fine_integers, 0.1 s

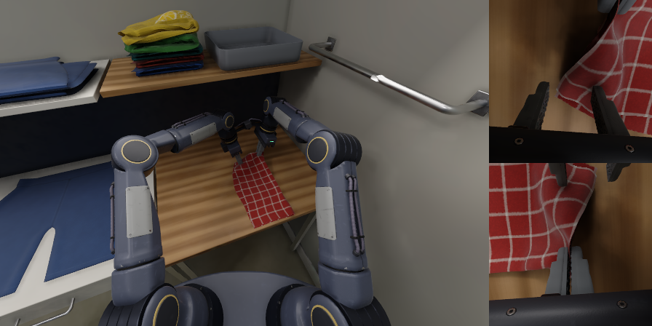R 626 -63 833, -7 21 -97, 94 33 1, 2. L 620 31 806, 8 -24 -97, -94 -34 0, 45. Base. Head 0 47. Camera 54 0 1382, 68 0 -73, 0 -100 0
62627,-6326,83328,-17029,-24142,-1989,217,62012,3074,80562,24388,-17094,3078,4519,0,0,0,19,8215

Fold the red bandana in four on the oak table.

62628,-6319,83328,-17028,-24145,-1993,120,62055,2996,80006,24315,-17094,3108,4519,-11,-3,2,22,8215
